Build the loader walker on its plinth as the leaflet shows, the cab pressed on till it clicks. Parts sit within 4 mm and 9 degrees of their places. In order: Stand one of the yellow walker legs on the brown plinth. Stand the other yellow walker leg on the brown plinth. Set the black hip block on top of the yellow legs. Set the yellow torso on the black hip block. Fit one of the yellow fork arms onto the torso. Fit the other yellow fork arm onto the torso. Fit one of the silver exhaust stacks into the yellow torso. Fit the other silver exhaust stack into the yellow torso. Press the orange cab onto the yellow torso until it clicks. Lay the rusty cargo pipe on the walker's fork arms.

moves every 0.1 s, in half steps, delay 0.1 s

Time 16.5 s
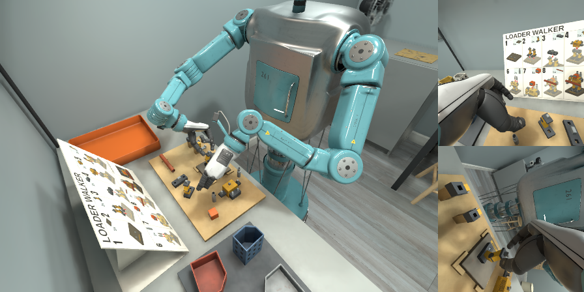C543 R479635398533586461580496560024t515520624i516574626m506544567e460593466 L473631357453587516531500595030t515484624i515422625m506456574e572616355

R436458550t500492500m500500506 L431532547e444504541
R420462559i499503500m500500506 L455536531e469506529
R417468564e469462541 L478536515
R419474561m500500503e472456538 L493526504
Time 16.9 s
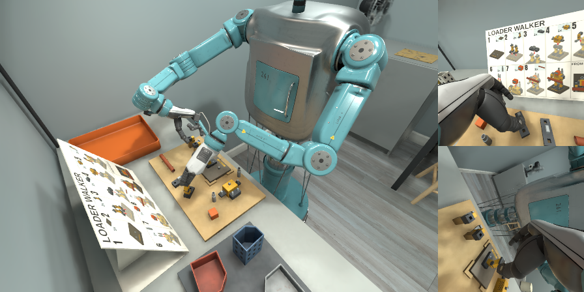C543 R464629409534586461580496560031t515515624i515579626m506544573e454587475 L465638363453587516531500595030t515484624i515422625m506456574e564617362

R424476558e478462530
R432482551e484472522 L500502500
R442484543e486470517
R456486535e489474512
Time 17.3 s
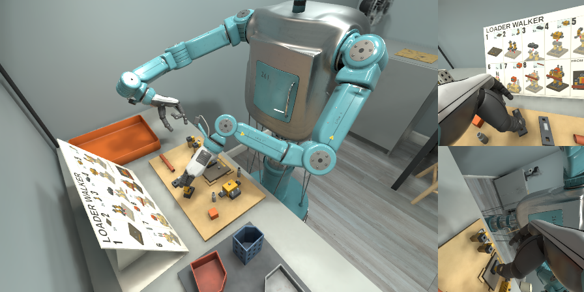C543 R448624421534586461580496560032t515515624i515579626m506544574e450580480 L465639363453587516531500595030t515484624i515422625m506456574e564618362

R466490525
R481496514
hold
hold
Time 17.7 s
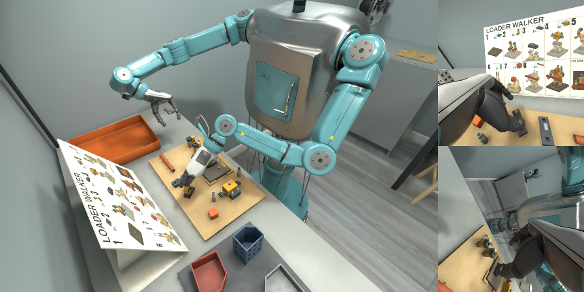C543 R445623424534586461580496560032t515515624i515579626m506544574e450578481 L465639363453587516531500595030t515484624i515422625m506456574e564618362

hold
R500500500 L500514500t500494500i500506500
L502528499t500488500i500511500
L503532501t500488500i500512500
L500526500t500489500i500512500
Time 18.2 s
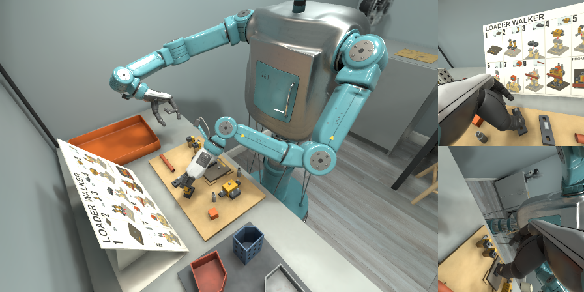C543 R445623424534586461580496560032t515515624i515579626m506544574e450578481 L465643363453587516531500595016t515475625i515432626m506456574e565619363

L500518500t500498499i500503499
L500512500t500493498i501508498m500500498
Lt501487496i502513496m500500497
R501502496 Lt501485496i502515496m500500497
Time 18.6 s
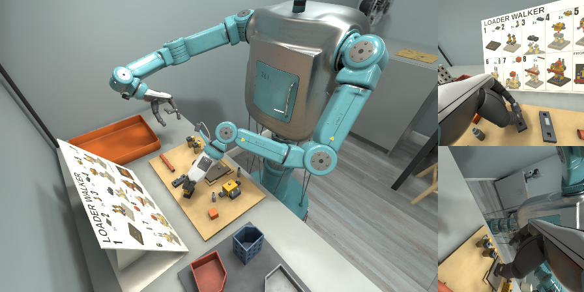C543 R445623424534586461580496560032t515515624i515579626m506544574e450578481 L465646363453587516531500595009t516471624i516438625m506456573e566620364

R504510480500506500500 Lt501485496i502513496m500500497
R509520462500516500500 Lm500500497
R513524450501530502500 Lm500500497
R515524447501546502500 L503500501m500500497
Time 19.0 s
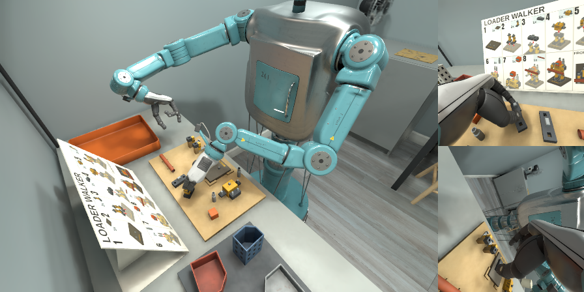C543 R446626418530586459584496554032t515515624i515579626m506544574e451580479 L465646363453587516531500595008t516470624i516438625m506456569e566620364

R515526447499556503500 L506482506500502500500
R514526445499560503500e501524537 L515462514500506500500m500500497
R516524445499562503500e501520537 L528458529499520503500
R516526445500564500500 L542466541500534500500m500500497
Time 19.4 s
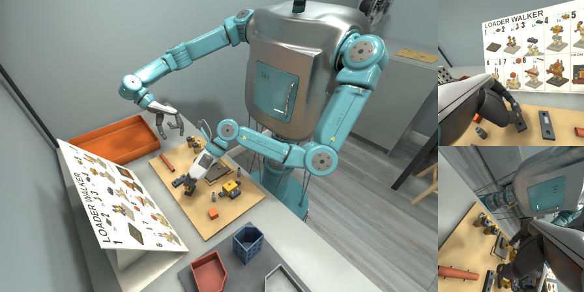C543 R448631406510587451599498516032t515515624i515579626m506544574e451585485 L467641365453587517535500594008t516470624i516438625m507456566e568620362

R518526444500564500500 L553476548500544500500e551494463
R516526445499564503500 L554482550500548500500e554490460
R516528445499562504500 L551488549500546500500m500499498e549488463
R516530445501562502500 L546492546502542499500
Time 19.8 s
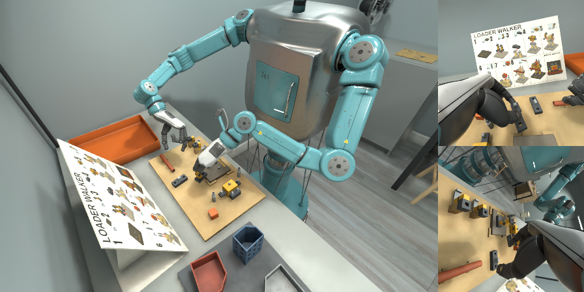C543 R451637394486587452595499470032t515515624i515579626m506544574e452589489 L478636376460587530562501578008t515470624i516438625m507456564e579618354

R514528445501558502500 L540496542502536499500
R513526448499552503500 L537502537502528499500
R513528450498540501500 L527514527500516500500
R513532454498528501500 L519522519
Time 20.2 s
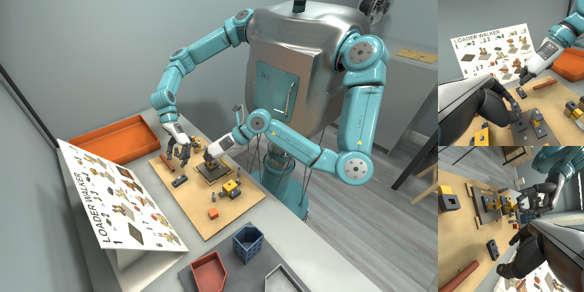C543 R453643383467587462576501435032t515515624i515579626m506544574e454591484 L487636385469586539579500562008t515470624i516438625m507455562e586617351

R507536468500516500500 L509516508500502500500
R503538482
R500526494
L500500500
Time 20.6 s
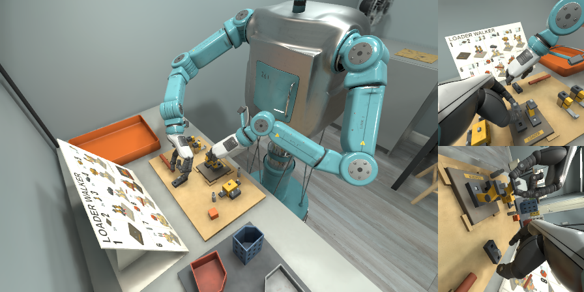C543 R454651377464587466569500428032t515515624i515579626m506544574e457595479 L489639386469587540580501561008t515470624i516438625m507455562e587618352

hold
hold
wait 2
L500502500502500499500
L499504498503498501500
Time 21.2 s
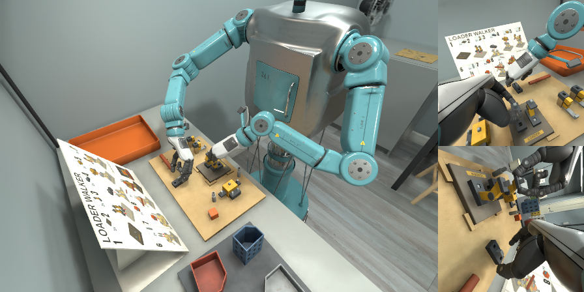C543 R454651377464587466569500428032t515515624i515579626m506544574e457595479 L489639386469586540580500561008t515470624i516438625m507455562e587618352

L499508498
L498510501
L498510501
L500510500
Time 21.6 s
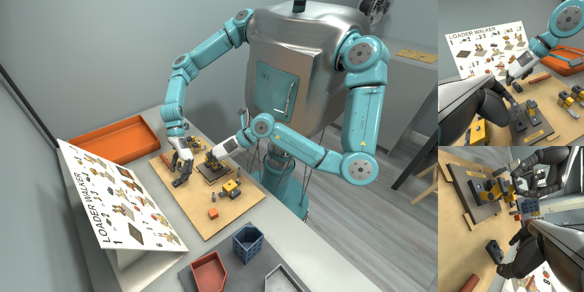C543 R454651377464587466569500428032t515515624i515579626m506544574e457595479 L489640386468586540579500561008t515470624i516438625m507455562e588619353

L502510499
L500510500
L500506500
hold
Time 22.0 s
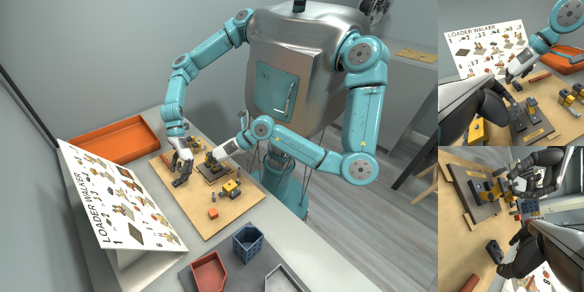C543 R454651377464587466569500428032t515515624i515579626m506544574e457595479 L489642386468586540579500561008t516470624i516438625m507455562e589619353

hold
hold
R502514499500502500500t500506500i500494500 Lt501493498i501507498
R502528499498502501500t500512500i500489500 Lt500501500i500501500
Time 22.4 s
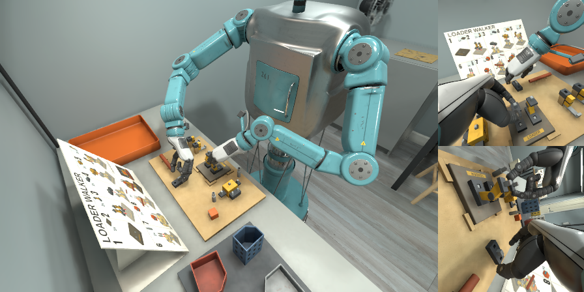C543 R454652377464587466569500428030t515516624i515577626m506544574e457595479 L489642386468586540579500561009t516470624i516438625m507455562e589619353

R500532500t500512500i500488500 Li500499500
R498526501t500511500i500488500 L500500500t500501500i500498500
R500518500t500508500i500494500 L500494500t500502500i500498500
R500512500t500503500i500495500 L500486500t500503500i500498500
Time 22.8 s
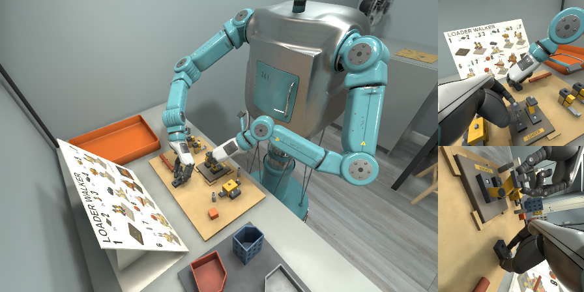C543 R454657377463586465569500427011t515529625i515565626m506544574e458598479 L489642386469586540579500561012t516472624i516435625m507455562e589619353

Rt501501499i501495498 L499466498497504499500t500508500i500491500m500501504
Rt502507498i502488497m500500498 L502452493494512495500t500513500i500486500m500502507
R500502500t502514496i502484495m500500497 L505456484484528490500t500517500i500483500m500501509
Rt502515496i502485495m500500497 L510472478475542487500t500518500i500482500
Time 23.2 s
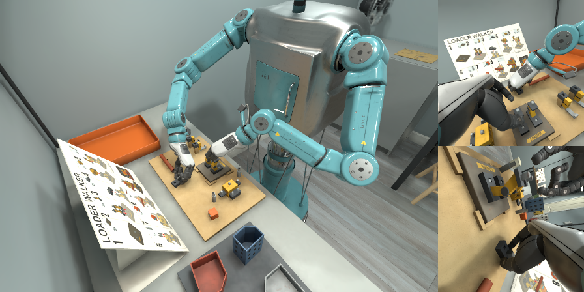C543 R455658377464586465569500428010t515528624i515562625m507544572e459598479 L490634385475589538585501553031t516485624i516422625m507457569e585614348

Rt502517495i503484495m500500497 L513486475470550484500t500515500i500485500m500500505
R501498502m500500497 L514498477466554486500e484446457
R506478505500498500500m500500497e489484506 L514504477465554490500
R514456506500492500500t502516496m500500497 L514508477465554494500
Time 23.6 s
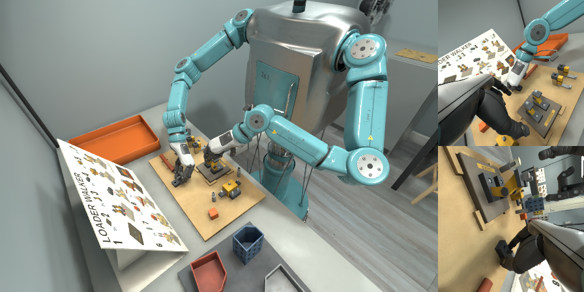C543 R455655378464586465570500428009t515529624i516562626m507544568e458597479 L494633378497598517599500512053t516500624i516407625m507457574e582603339

R523448512500474500500 L514510479464554499500
R529454518502456499500m500500497 L515514481463554501500
R531460518502444499500 L515516483462554506500
R531462518500440500500m500500497 L519516479463554508500
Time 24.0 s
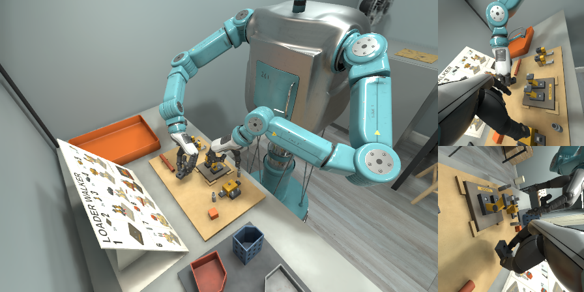C543 R461646381474587457586501450009t515529624i516562626m507544565e455592481 L497636374498600494597501477053t516500624i516407625m507457574e584598335

R533464517499438498500 L519516479464554513500
R531468518499438498500 L519518481467554517500
R533470517500436500500t503516495m500501499 L521520481470554518500
R533470517500436500500 L521520479472550519500
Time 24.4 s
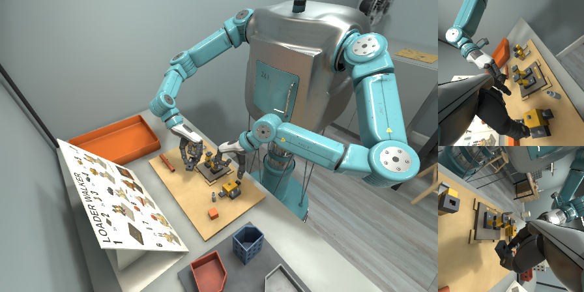C543 R469639384496586450600500493010t515529624i516562626m507544563e455590476 L500640369480594473581500441053t516500624i516407625m507457574e592594332

R532470515502438499500 L519522479477542520500
R532470515502440499500e506474452 L519526479482534516500
R534474514501442502500e506474454 L514534483490522509500
R532478515501448502500e510480459 L507538487497510505500
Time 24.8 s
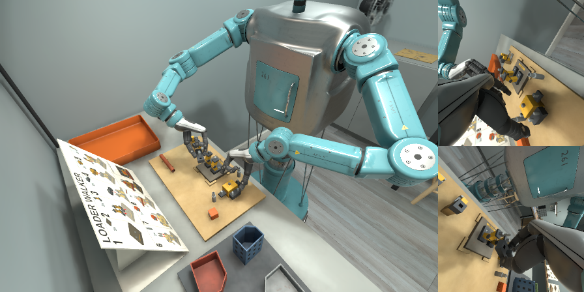C543 R478632388520587454591501542010t516529624i516562626m507545563e457586467 L503646364462587469563500422053t516500624i516407625m507457574e600591331

R535486516502456499500e511488467 L503526495
R535492516502466499500
R527510512500480500500
R517524507500490500500
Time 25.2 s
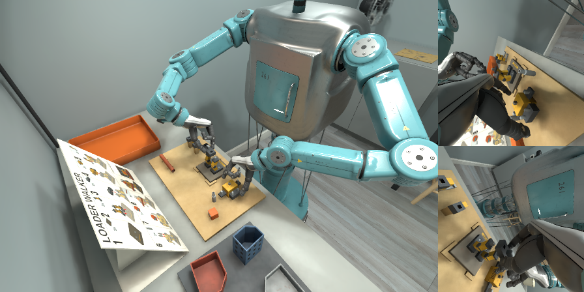C543 R484633391530587460580500560010t516529624i516562626m507545563e458585462 L503648364461587469563500422053t516500624i516407625m507457574e601592331

R509522503
L500500500
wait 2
R500500500
R501504502499498498500
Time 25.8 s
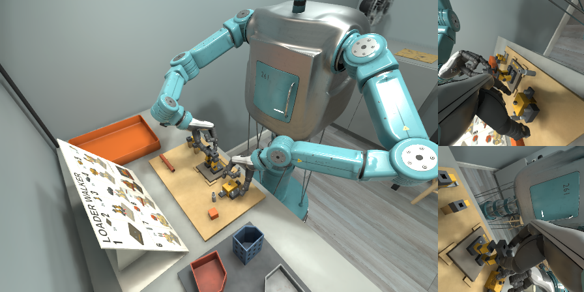C543 R485634392530587460579500561010t516529624i516562626m507545563e459586462 L503648364461587469563500422053t516500624i516407625m507457574e601592331

R499506503499498496500
R500508500
R500508500
R500510500
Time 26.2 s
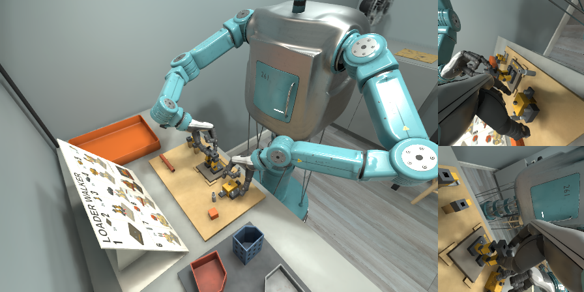C543 R485636392532586460579499561010t516529624i516562626m507545563e460587462 L503648364461587469563500422053t516500624i516407625m507457574e601592331

R500510500
R500510500
R500508500
R500508500
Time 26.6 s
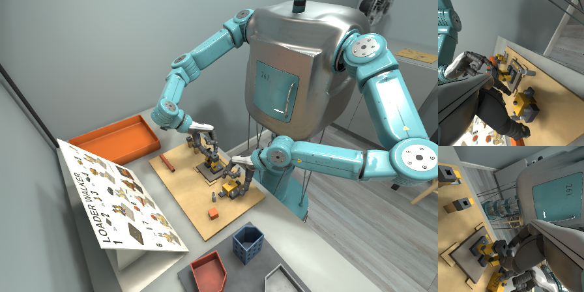C543 R485638392532586460579499562010t516529624i516562626m507545563e460588462 L503648364461587469563500422053t516500624i516407625m507457574e601592331

R500506500
hold
R498502501
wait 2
R500502500t501508498i501492498 L498514501t499494500i499505500
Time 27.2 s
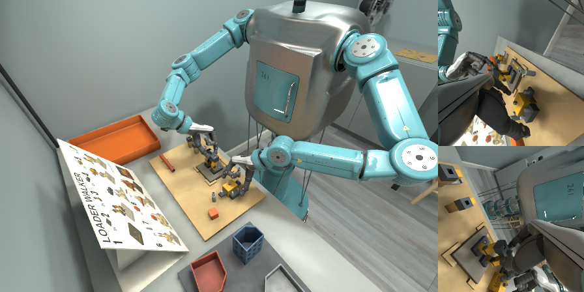C543 R485639392532586460579499561010t516529624i516562626m507545563e460588462 L503648364461587469563500422053t516500624i516407625m507457574e601592331

R500502500503500501500t501500500i500500501 L497528499498500501500t499488500i499511500
Rt500499500i500501500 L497532499t500488500i500512500
R500500500500500500500t500499500i500501500 L500528500t500489500i500511500
R500494500t500498500i500502499 L500518500t500498500i500502500
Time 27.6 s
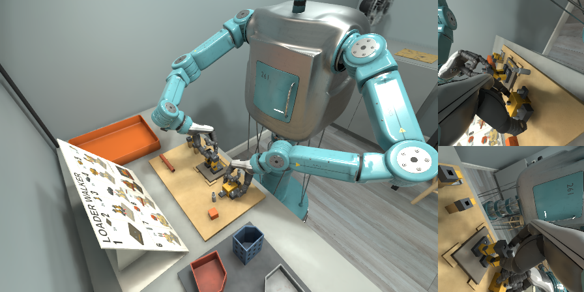C543 R485639392532586461579499561013t515527624i516565626m507545563e460588461 L503654364461586469563500422034t515487624i515420626m507457574e600595333

R500486500t500497500 L500512500t500493499i500506499m500500498
R500466500500504500500t500494500i500507499m500499504 Lt501488499i501512499m500500497
R499446503503510501500t500496500i499506500m500499506 Lt501485498i501514498m500500497
R498442507508528504500t500498500m500500506e474472531 Li502514498m500500497
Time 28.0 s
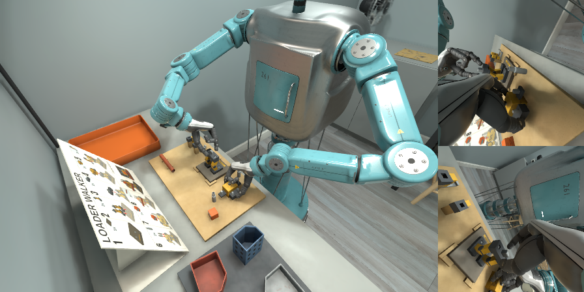C543 R485632392530587460581499559020t515523624i516570625m507544566e458586463 L503655364461586468563500422031t514485624i515422625m507457571e600596333

R495448512514546506500m500500506 Lt502483498i502516498m500500497
R493460517516556505500m499499505 Lm500500497
R491472518518560505500i500499500 L500496500m500500497
R490482520520562502500m500500502 L500474500500504500500
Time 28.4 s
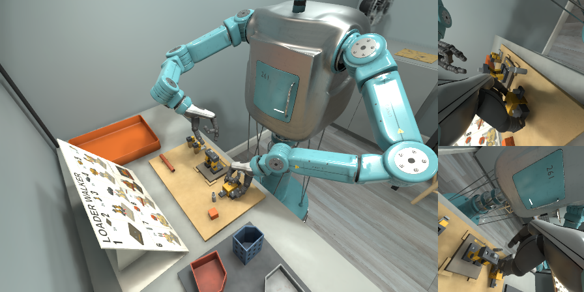C543 R482623396508593464598498518020t515522624i515571626m506543573e453582474 L503655364461587469563500422030t515484624i515422626m507457567e600595333

R488488521521562500500 L497448503500510500500i501517497m500500497
R486494523520562498500e485482551 L494436508500528500500
R484498522520564496500 L491438511499548498500
R482502522519564494500 L485446513499560498500m500499498
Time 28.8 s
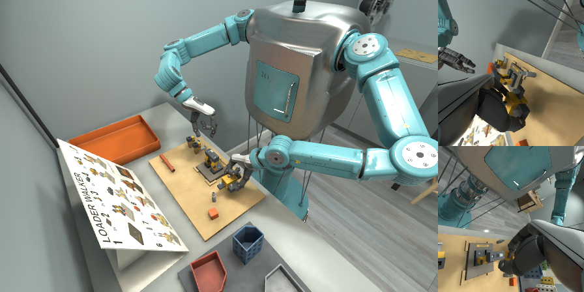C543 R478622401496597477596498472020t515522624i515571626m507544574e449578484 L502642366455587479541499409030t515484625i514422625m507457565e597586329

R484504522518562492500 L481452519500566500500
R484508522517562488500 L478454524502568499500
R482510522515562487500 L477458526502568499500
R482510522515562487500 L474462531500566500500
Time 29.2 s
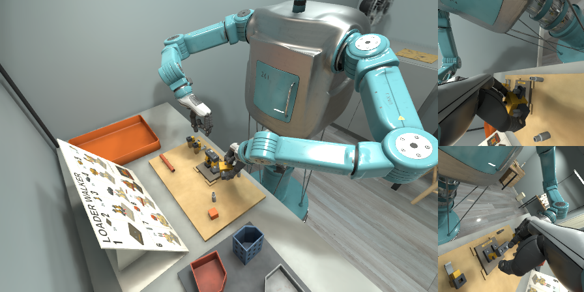C543 R475623406496599490577497436020t515522624i515571626m507544574e448578494 L498634371451587500499500400031t515484625i514422625m507456563e586583328

R482510522514562485500e499490542 L472466532500566500500
R482512522511562482500e500492546 L470468532500566500500
R480514523509562482500 L469472535500566500500
R480514523507564481500 L469476535500564500500
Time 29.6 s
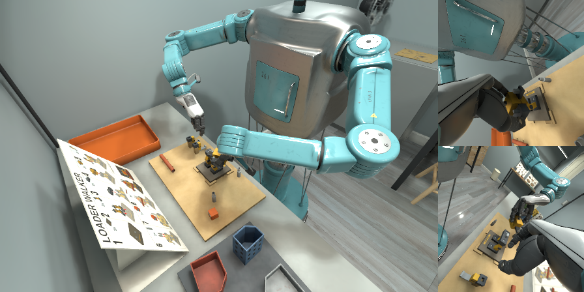C543 R472626411505600499540497409020t515522624i515571626m507544574e448576503 L492627379456587524452500412031t515484625i514422625m507456563e566582333

R482514522504564480500 L469478535500560500500t500484497m500499499e406480547
R483514524502562480500 L469484535500550500500e415478550
R483514524500562481500 L471494534497538499500
R483516524498562480500 L479514527497522499500
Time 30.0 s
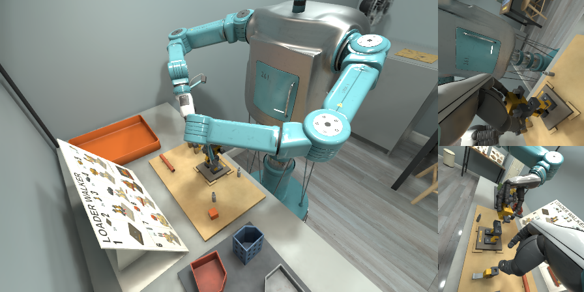C543 R468629416519598494489496401020t515522624i515571626m507544574e451577514 L485624388469587539422500438031t515484624i514422625m507455562e548578344

R483516524494564481500 L486528517500510500500
R483516526492564482500 L494524508
R483516526490562482500
R484518528491560484500
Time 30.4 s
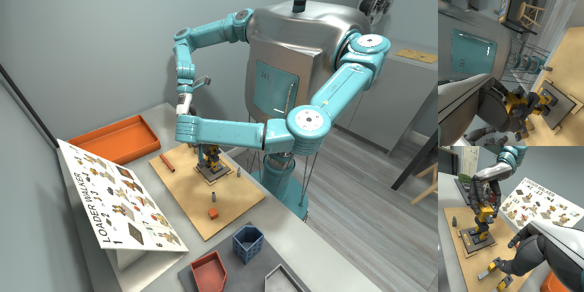C543 R464633421526594478445495416020t515522624i515571626m507544574e455581524 L484628389470587540420501440031t515484624i514422625m507455562e545580347

R484520528489556487500
R482524531490548488500
R481528531491538492500
R484534524494522495500
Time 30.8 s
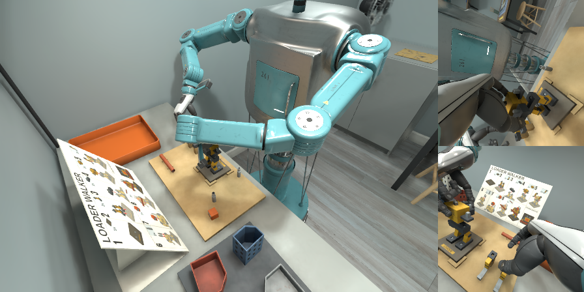C543 R461637426524590464423495437020t515522624i515571626m507544574e460584531 L484628389470587540420500439031t515484624i514422625m507455562e545580347

R492538513497510499500
R495526506
hold
R500502500
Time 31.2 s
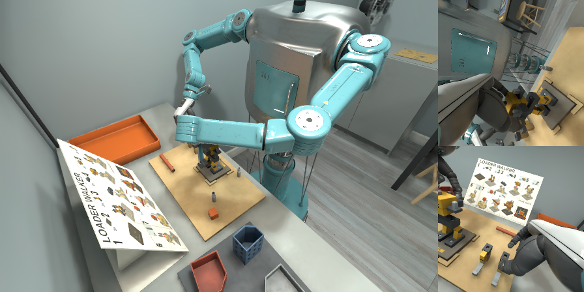C543 R460642428523590462420495440020t515522624i515571626m507544574e462586533 L484628389470587540420500439031t515484624i514422625m507455562e545580347

hold
hold
L499502498499502503500t499484497i503517497
L499504498497502505500
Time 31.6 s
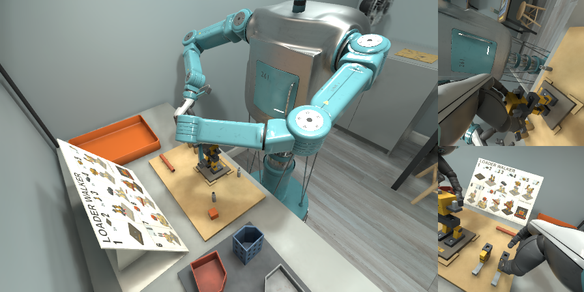C543 R460643428523590462420495440020t515522624i515571626m507544574e462586533 L484628389470587540420500440031t515485624i515422625m507455562e545580347

L499508498
L500510500
L500510500
L500510500t502483498
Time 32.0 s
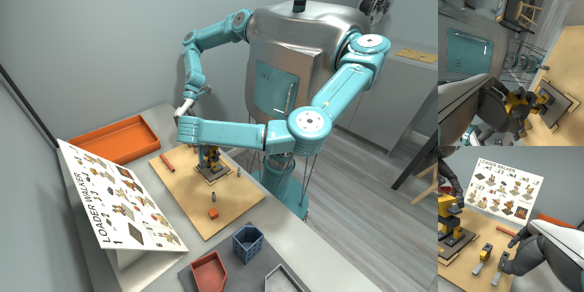C543 R460642428523590462420495440020t515522624i515571626m507544574e462586533 L484630389469587539420498440031t513485624i516422625m507455562e545581347

L500510500
L500510500
L500510500
L500508500
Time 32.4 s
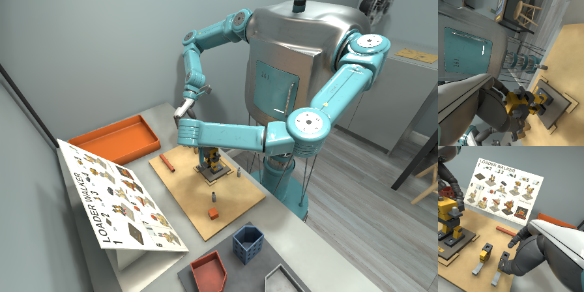C543 R460642428523590462420495440020t515522624i515571626m507544574e462586533 L484632389469587539420498440031t514485624i516422625m507455562e545582348

L500506500
Lt503483497i501516497
hold
hold
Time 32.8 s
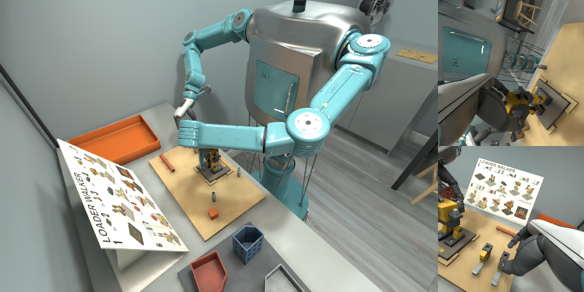C543 R460642428523590462420495440020t515522624i515571626m507544574e462586533 L484633389469586539420498440031t514485624i516422625m507455562e545583348

hold
Rt500495500i500506500
Rt500493500i500508500
hold
hold
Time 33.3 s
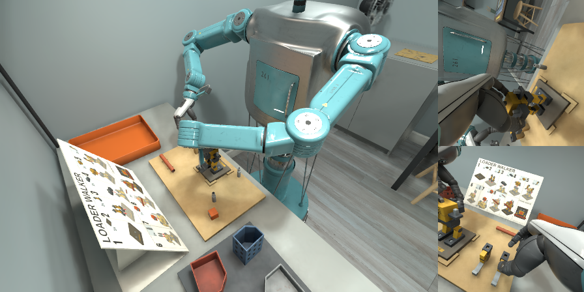C543 R460642428523590462420495440029t515517624i515578626m507544574e462586533 L484633389469587539420498440031t515485624i515422625m507455562e545583348

hold
hold
R499508498
R499522498
R499530498
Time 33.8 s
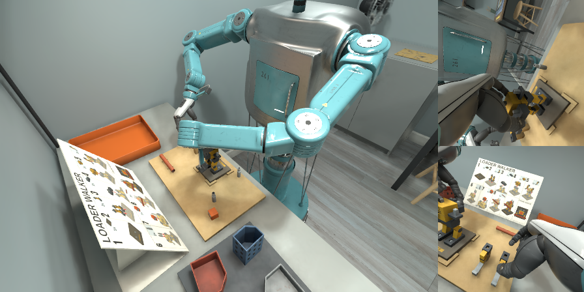C543 R460644428523590462420495440031t515516624i515579626m507544574e462587532 L484633389469587539420498440031t515485624i515422625m507455562e545583348

R500528500e500508494
R500522500
R500514500
R502508499
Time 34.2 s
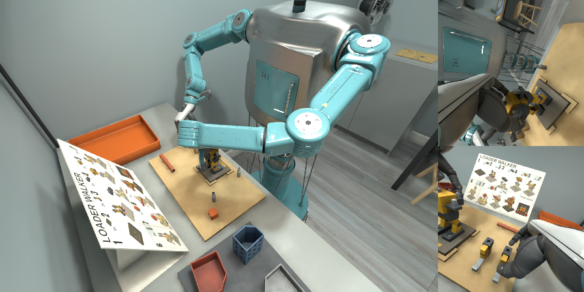C543 R460649428523590462420495440031t515516624i515579626m507544574e462589531 L484633389469587539420498440031t515485624i515422625m507455562e545583348

hold
hold
Rt500501500i500499500 Lt503484498i501515498
R498500501t500507500i500493500 Lt501492499i500507499
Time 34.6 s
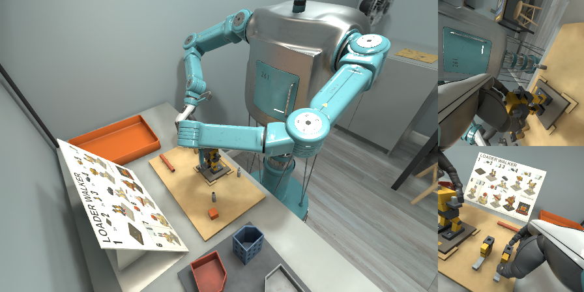C543 R460650428522590462420495440031t515516624i515579626m507544574e462589531 L484633389469587539420498440031t515485624i515422625m507455562e545583348

Rt500512500i500487500 Lt499500500i501500500
Rt500504500i500496499 Lt499501500i500499500
Rt501509499i501492498m500500498 L500500500t500502500i501499500
Rt501514497i502487497m500500497 L500494500t500502500i500498500
